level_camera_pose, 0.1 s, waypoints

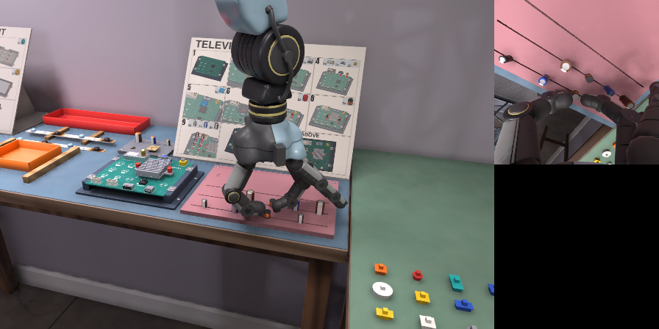R 46 365 568, 5 100 2, 96 -6 26, 12, tips 0 -19 158, 30 124 157, 0 16 160, -30 125 157. Camera 379, 1 43 90, 100 -2 0
R511591392505600502596494526012t500500500i500500500m500500500r500500500

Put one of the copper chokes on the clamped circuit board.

R511591392505600501596495526010t500502500
